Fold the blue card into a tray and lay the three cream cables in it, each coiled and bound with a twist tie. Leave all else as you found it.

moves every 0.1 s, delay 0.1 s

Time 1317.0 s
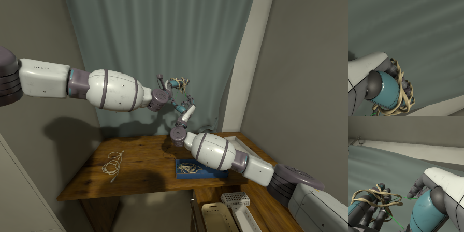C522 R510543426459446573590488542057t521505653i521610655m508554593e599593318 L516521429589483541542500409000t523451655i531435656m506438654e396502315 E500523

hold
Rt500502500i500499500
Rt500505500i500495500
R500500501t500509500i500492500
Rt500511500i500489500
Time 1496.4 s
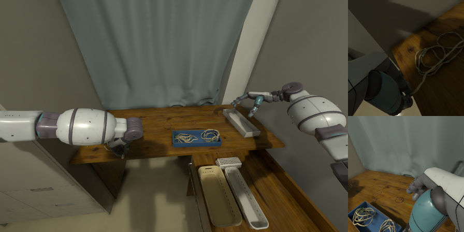C535 R609599410434572478461492592115t521488652i529628654m505620655e639584290 L423647363500600507600500500000t522452653i530435655m506433655e363547304 E500535

hold
hold
E500490
E500470
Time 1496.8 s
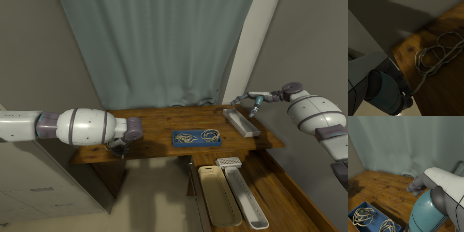C535 R609599410434572478461492592119t522486652i530630653m506631655e639584290 L423647363500600507600500500000t522452653i530435655m506433655e363547304 E500535

E500451
E500448
hold
hold
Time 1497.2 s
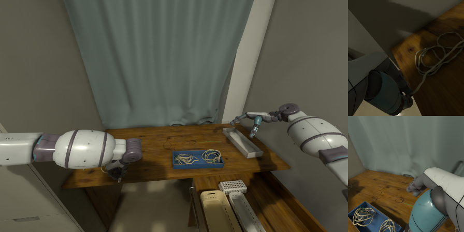C525 R609602409434572478461492592119t522486652i530630653m506631655e639588289 L423651361500600507600500500000t522452653i530435655m506433655e363551303 E500525

hold
hold
hold
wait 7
L501483511499513500500
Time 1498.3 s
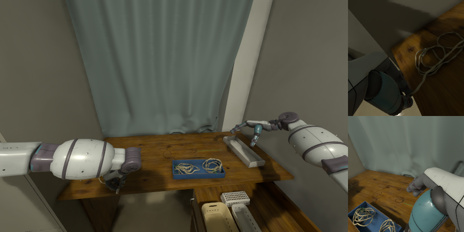C522 R609603409434572478461492592119t522486652i530630653m506631655e639589289 L423652361500600507600500500000t522452653i530435655m506433655e363552303 E500523

L503465522498527501500e493474493
L504454527498533501500t501486495e491467489
L505456526498533501500t501483494i499512495m500507497e490471487
L505456526499533501500t501480493i499514494m500508496e488475484
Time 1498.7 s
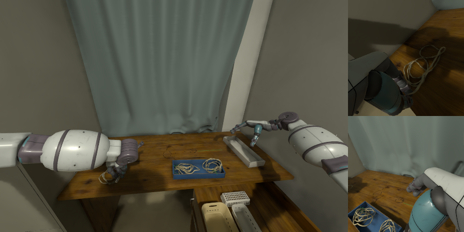C522 R609603409434572478461492592119t522486652i530630653m506631655e639589289 L424640368501600504595501470000t522452653i530435655m506433655e361544300 E500523

L504457527499533501500t502478492i499516494m501509496e487478483
L504457527499533500500t502475490i499518492m501510495e486480481
L504457527499533500500t502473488i498520491m501510495e487483481
L504455527500533500500e488485481
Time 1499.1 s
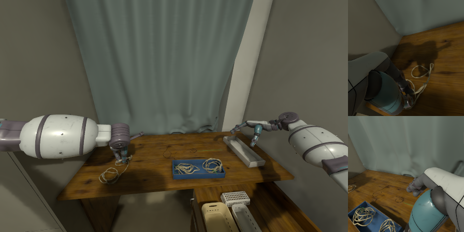C522 R609603408434572478461492592119t522486652i530630653m506631655e639589289 L426620380500600500566500425000t524450653i533436655m506437653e356533294 E500523

L504455527500532500500t500474489e488487482
L504456526500532499500e491489485
R498500500 L504457526501532498500e492492487
R492495500500500501500 L503456524502529497500e493492488
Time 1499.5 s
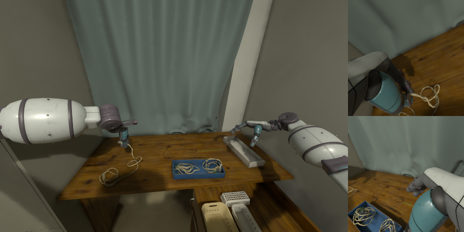C522 R609604409434572478461492592119t522486652i530630653m506631655e639589289 L427605390499600499531499405000t524449652i533436655m506441651e352528288 E500523

R486496498499499502500t500508502i500496501m500498500 L502460520501525495500e495494491
R478490497498499503500t500511502i500492501m500494500 L501459517501521493500
R472488496497500504500t500514502i500490501m500491500 L500459514501517491500
R463488495497500505500t500513500i500490500m500489500 L499465509500512489500
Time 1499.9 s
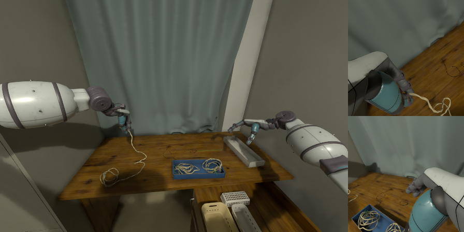C522 R602600408432570477460492591111t522494653i530623655m506627655e638590289 L429585400505600500491500400000t524449652i533436655m506441651e351525285 E500523

R456484495497499506500t499510500i500490500m500489500 L498465506500508488500
R450479494496499506500t499509500i500490500m500489500 L498465503500505486500t500477490i496518492m500501499e494502492
R446479493495499507500t500504500i500495500m500489500 L497467502500503485500t499484494i496514495m500499501e494502492
R444478493495499507500t500504500i500496500m500495500e493506505 L497467501500502485500e494503492
